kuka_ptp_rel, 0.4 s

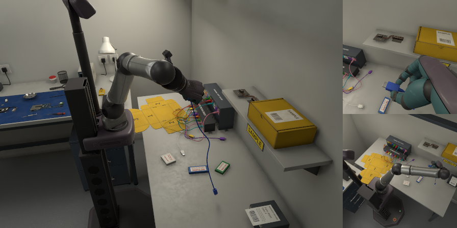R joints 53 33 -27 46 -116 -111 136, 397 -360 1349, 1 54 -84, 100 -3 0, 5, tips 17 33 125, 16 61 126, 7 44 66, -10 42 58, -21 41 53. Torso joints 725. Base. Camera 191 -1208 1819, 13 84 -53, 98 -17 -4

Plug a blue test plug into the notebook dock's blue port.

PTP_REL {A1 0.15, A2 0.27, A3 0.05, A4 -0.33, A5 0.12, A6 -0.08, A7 0.09}
GRIP(0.0)
SET_base({forward -10.5, left 82.8, turn_left 0.09})
